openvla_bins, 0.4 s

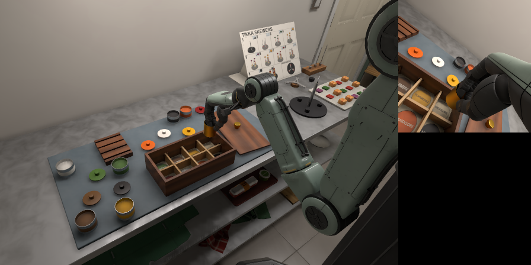R 54 -27 909, -11 71 70, -56 -62 55, 3, tips 19 45 148, 30 67 150, 8 68 149, -13 51 68. Base. Camera 704, 5 -77 -64

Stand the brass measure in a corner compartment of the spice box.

128 131 131 128 129 128 0 127 128 128 129 128 128 128 128 128 128 129 127 128 128 128
